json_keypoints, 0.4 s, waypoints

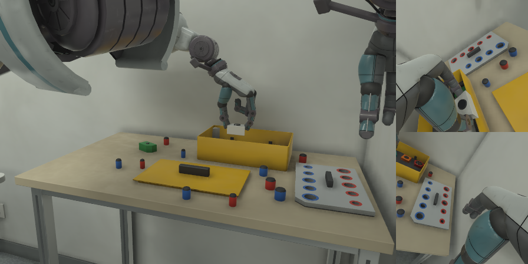R 444 -464 237, 0 0 -100, 100 0 0, 119, tips 21 -14 152, 30 130 154, 6 130 155. L 677 -73 134, 0 -2 -100, -30 95 -1, 26, tips 21 -25 153, 22 -88 155, 9 -55 79. Base. Camera -178 -529 351, 79 56 -25, 58 -81 2
{"right": {"points": [443.8, -463.7, 356.9, 374.4, -463.5, 236.8, 513.4, -463.6, 237.0], "thumb": [21.3, -13.6, 151.9], "index": [29.9, 129.6, 153.6], "middle": [5.7, 130.3, 154.5]}, "left": {"points": [677.4, -70.6, 253.7, 670.2, -50.8, 133.4, 683.9, -94.4, 134.1], "thumb": [21.3, -25.4, 153.0], "index": [22.1, -87.9, 154.7], "middle": [8.9, -55.2, 79.0]}, "base": [0.0, 0.0, 0.000]}

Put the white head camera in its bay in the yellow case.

{"right": {"points": [443.8, -463.9, 356.8, 374.4, -463.8, 236.8, 513.4, -463.9, 236.9]}, "left": {"points": [711.4, -39.5, 240.1, 707.9, -26.2, 119.9, 716.2, -55.2, 120.3], "thumb": [22.3, -37.1, 151.2], "index": [24.1, -76.4, 152.8], "middle": [8.9, -55.2, 78.9]}, "base": [-0.1, 0.0, 0.000]}
